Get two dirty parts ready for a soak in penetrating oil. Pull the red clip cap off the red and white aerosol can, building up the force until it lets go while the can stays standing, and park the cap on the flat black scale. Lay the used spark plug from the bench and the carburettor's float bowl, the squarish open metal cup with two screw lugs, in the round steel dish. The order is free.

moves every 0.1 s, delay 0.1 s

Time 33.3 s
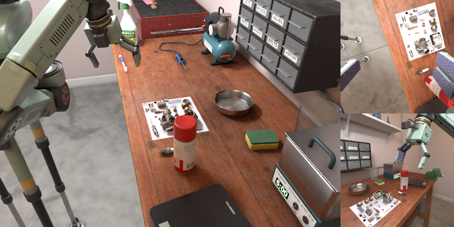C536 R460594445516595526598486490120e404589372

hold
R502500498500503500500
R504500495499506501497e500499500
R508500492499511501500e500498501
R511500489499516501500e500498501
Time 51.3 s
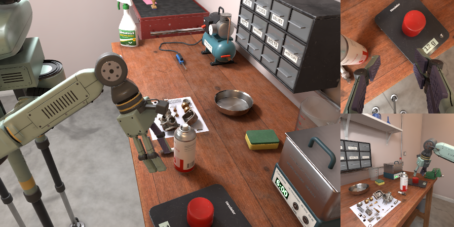C536 R490623379542589482473494404055e389611365

R487504541499480502500
R489507542499481502491
R493512545499480501500
R498518545499480500491
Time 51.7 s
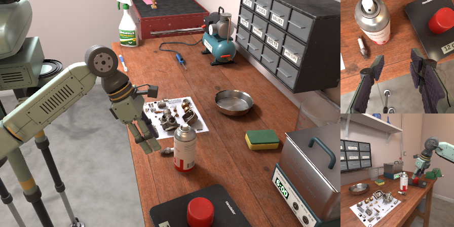C536 R485625396544590492500491400042e389615364

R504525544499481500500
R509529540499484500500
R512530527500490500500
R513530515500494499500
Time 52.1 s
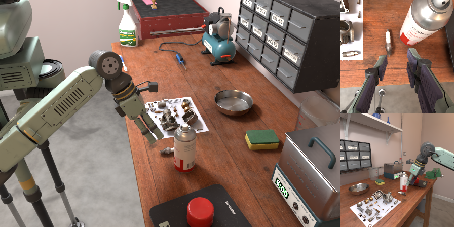C536 R488635413545589501524489404036e396620363

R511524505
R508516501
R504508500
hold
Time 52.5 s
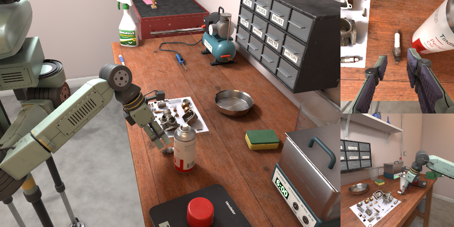C536 R492644415545589502527489404036e398625363

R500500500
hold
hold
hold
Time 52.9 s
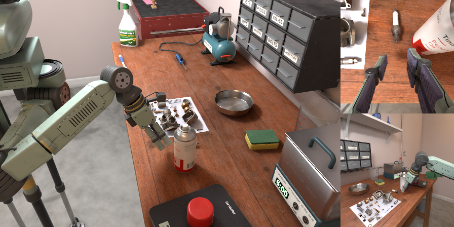C536 R492644415546589502527489404036e398625363

R507499505500502500500
R515499510499505500500
R523500514499506500500
R527500513499505500500
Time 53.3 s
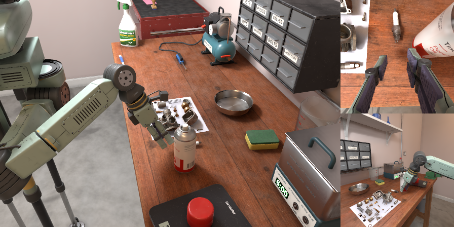C536 R496644418545589500523488403036e405621364

R528500510
R525500507
R519500505
R513500504
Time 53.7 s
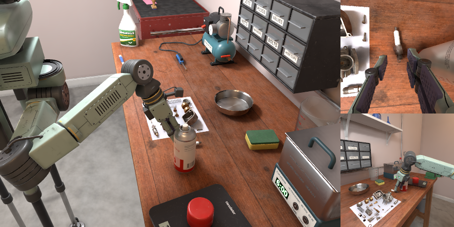C536 R507644421545589498520487403036e416617366

R507500502
hold
hold
hold
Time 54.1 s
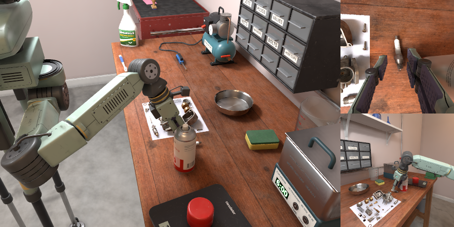C536 R509644422545589498520487403036e417617366

R502507499
R505514498
R507518498
R507517499
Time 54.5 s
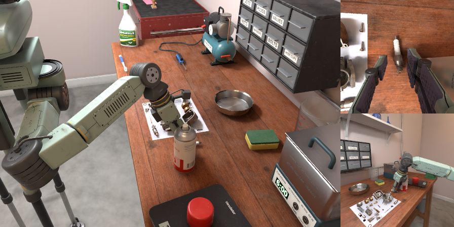C536 R511648421545589498520487403036e418619366

R506515499
R505511499
R503506500
hold
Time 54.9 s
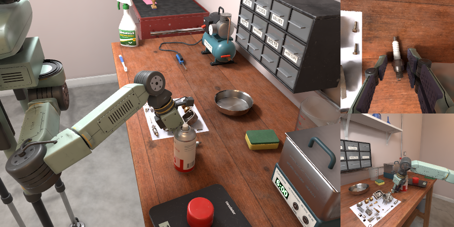C536 R513653421545589498520487403036e418622366

R500500500
hold
R500500500500500500477
hold
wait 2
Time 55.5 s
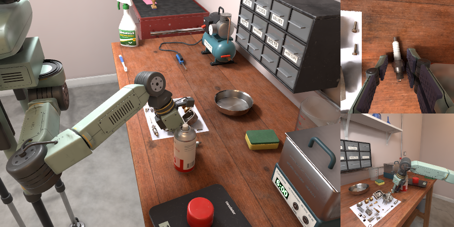C536 R513653421545589498520487403027e418622366

hold
hold
R499498500
R496489501
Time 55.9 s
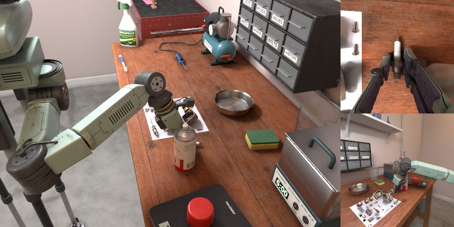C536 R513653421545589498520487403022e418622366

R495478503
R504472512
R517472523
R530479532500499500500
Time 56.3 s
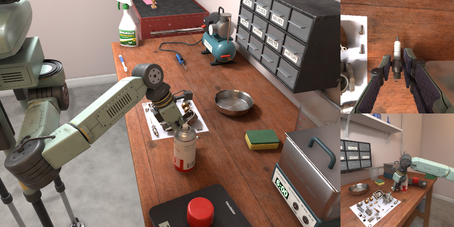C536 R513645424545589498520488403022e424615368

R536487536500498500500
R541492539
R542493539
R541493538500499499500
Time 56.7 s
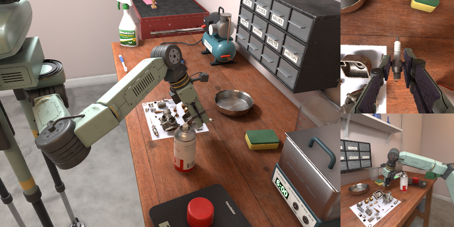C536 R529639439545590498522488403022e443608379

R541493538500498499500
R542493539
R542493538500499499500e538496539
R540493537500499499500
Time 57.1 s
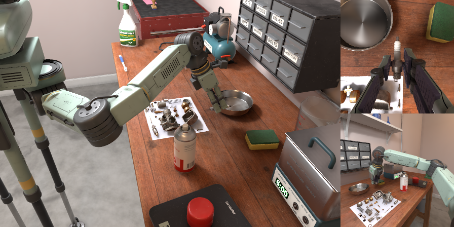C536 R546636455544590499523488404022e460605394

R538495535500498499500
R532500529
R525506522
R515512512
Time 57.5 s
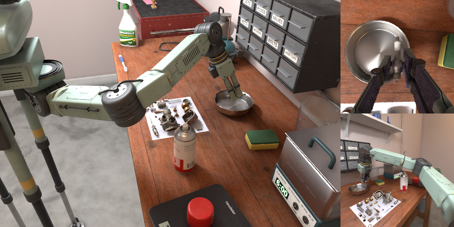C536 R560635468544590500525487404022e471604408

R506514504
R501510499
hold
hold
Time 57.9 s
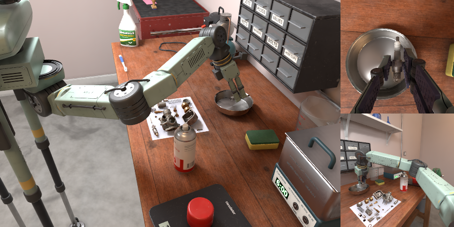C536 R563639470545589500525487404022e472606409

R500500500
R500501500
R500509500
R501517500
R502521500
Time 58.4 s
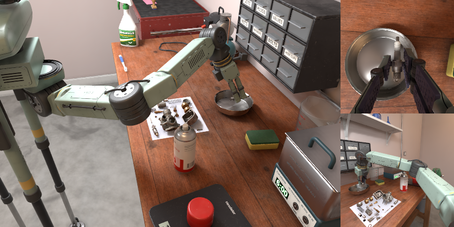C536 R563642470545589500525487404022e472608408

R502520500
R501515500
R500510499
R500505499
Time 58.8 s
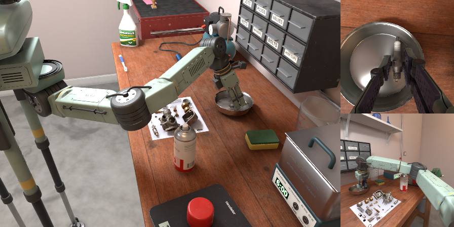C536 R563649470545589500525487404022e472611408

hold
R500500500
hold
R500500500500500500510
R500500500500500500507
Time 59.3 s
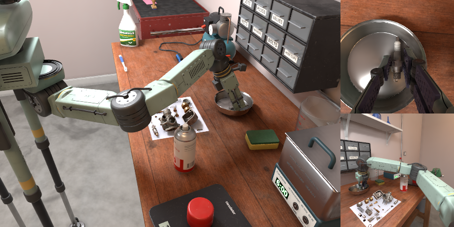C536 R563650470545589500525487404022e472611408

hold
hold
hold
hold
R497488501
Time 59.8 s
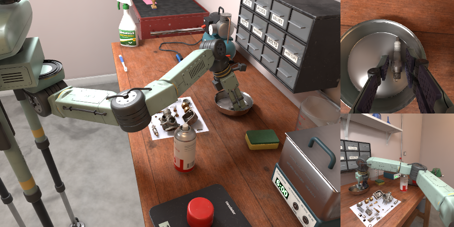C536 R563650470545589500525487404030e472611408

R492475501
R482463499500499500500
R473462495499498500497
R461472488497496500500
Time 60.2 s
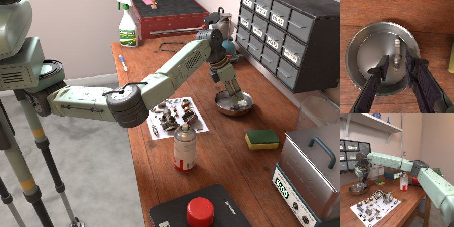C536 R557637470545589500526487404029e469604405

R451485481496495501495
R446494477495495501500e470498464
R445495477495494501500
R444495477495494501500
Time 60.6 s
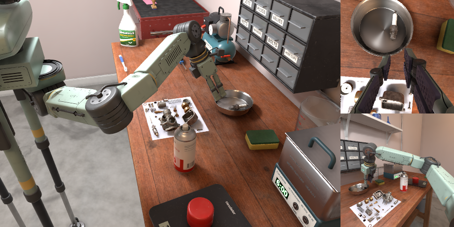C536 R536632462546589498533481408024e457602392

R444495477496494502496
R446497477496494502500
R451501478495495502500
R467511483496496502500
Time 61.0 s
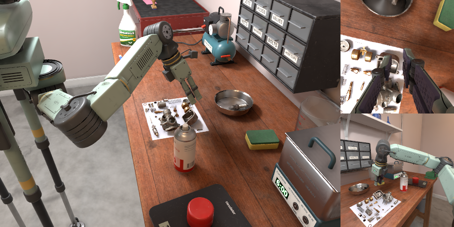C536 R514631452545589496540475412020e442601380

R485521489498497501500
R499523494
R504518496
R504509500500500501500
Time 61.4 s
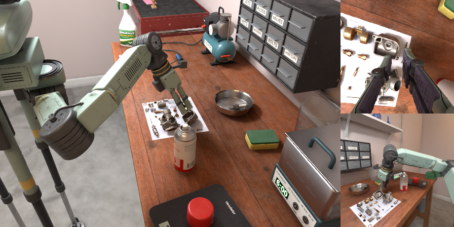C536 R511639449545589496543474413020e438606377

R502504500
hold
hold
R504507500
R508515499
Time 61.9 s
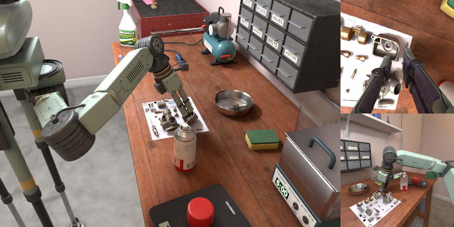C536 R512640449544589496543474413020e439607377

R510521499
R510520499500501500500
R509517499
R507513499
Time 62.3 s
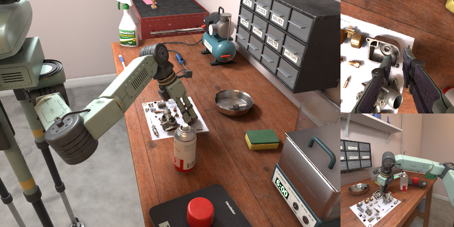C536 R516648449544590495542474413020e441610377

R504507500
hold
hold
hold
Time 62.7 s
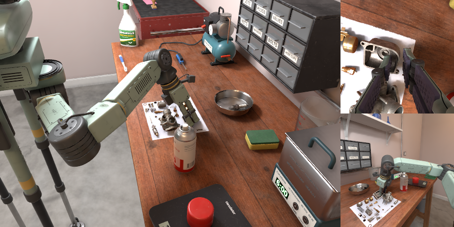C536 R517650449544590495542474413020e441611377

R500500500500500500480
hold
hold
hold
hold
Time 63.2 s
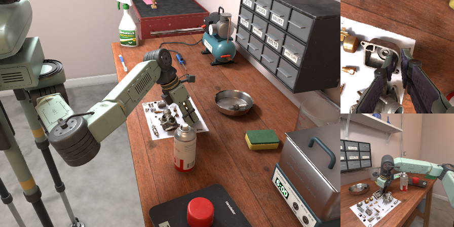C536 R517650449544590495542474413007e441611377

hold
hold
hold
R499494500
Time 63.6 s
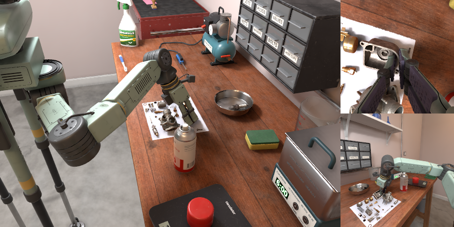C536 R517650449544590495542474413006e441611377

R499483500
R505472503
R515466509500499500500
R527470516500498500500
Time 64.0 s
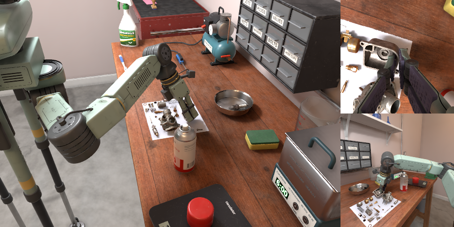C536 R518642449544590495542475413006e444606380

R538478523500496499500e532491527
R545488527500496499500
R548491529500496499500
R547490528500496499500
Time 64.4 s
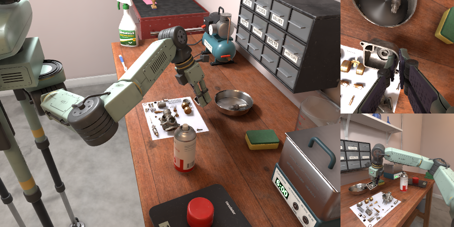C536 R534634459544590497547475415006e457603392

R543491527500496499500
R539496523500496499500
R533502520500497499500
R522508513
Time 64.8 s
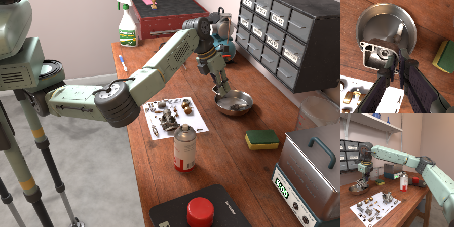C536 R551632469543590499551475418006e468601405

R510512506500499498500
R503512501
R500507499
hold
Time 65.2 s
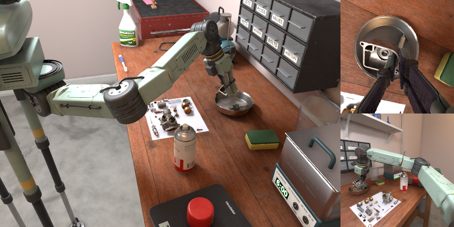C536 R555636471545589500552474419006e469604406

hold
R500509500
R500518499
R500522499
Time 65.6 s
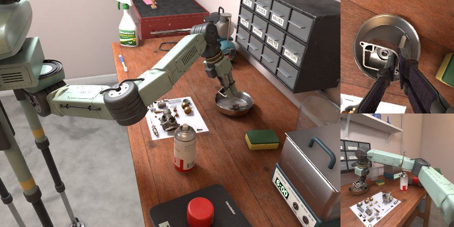C536 R555640471545589500552474419006e469605405

R500519499
R499515500
R499511500
R500505500
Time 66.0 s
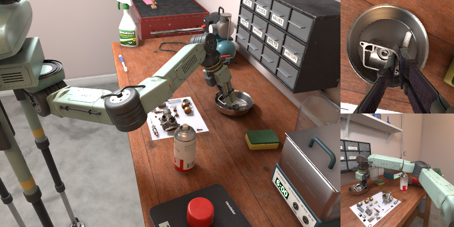C536 R555646471545589500552474419006e469608404

hold
R500500501
hold
R500500500500500500510
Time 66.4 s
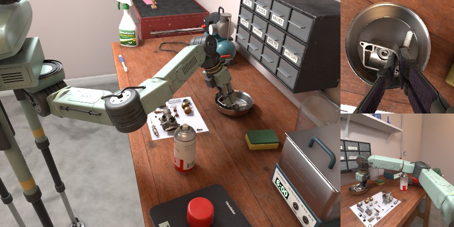C536 R555647471545589500552474419006e469608404

R500500500500500500509
hold
hold
R499498500
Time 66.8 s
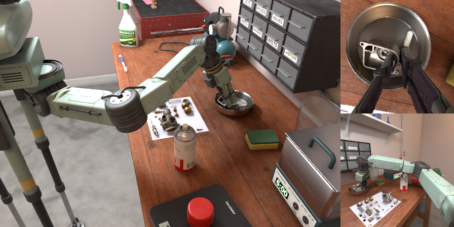C536 R555647471545589500552474419015e469608404

R496490501
R493479502500500500507
R489467503
R485459503500500500540
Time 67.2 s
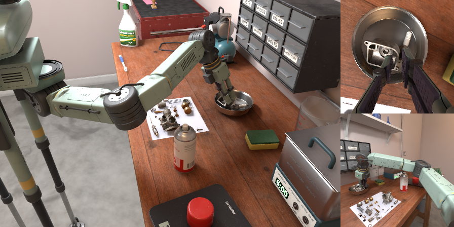C536 R553639472545589500552474419022e468604404

R482456502500500500540
R481458501500500501540
R483464500500500501540e494485500
R486471500500500500540
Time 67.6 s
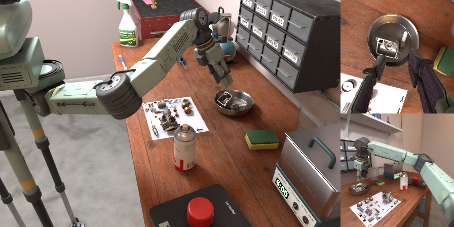C536 R545622473545589500552474419050e465596405

R489479500500500500540
R492485500500500500540
R496492500500500500540
R499498500500500501540
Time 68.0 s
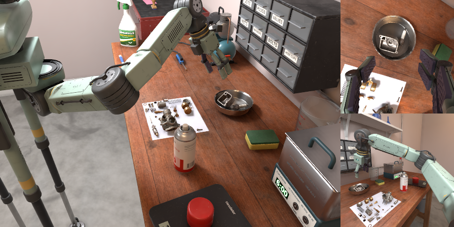C536 R542615473545589500552474419086e464593405

R501500500500500501534
hold
R500500500
hold
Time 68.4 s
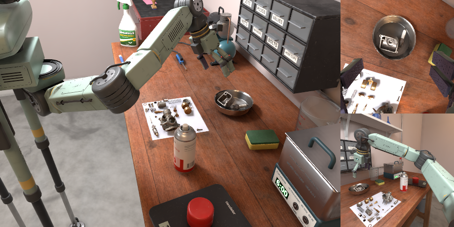C536 R542615473544590500552474419119e464593405

hold
hold
hold
hold
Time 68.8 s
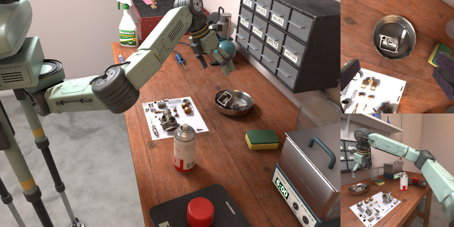C536 R542615473544590500552474419120e464593405

hold
hold
hold
hold
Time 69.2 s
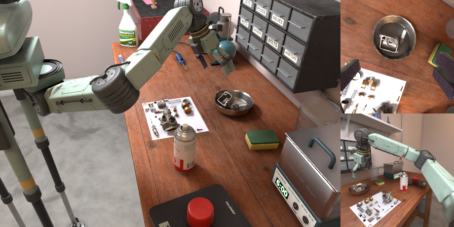C536 R542615473544590500552474419120e464593405

done
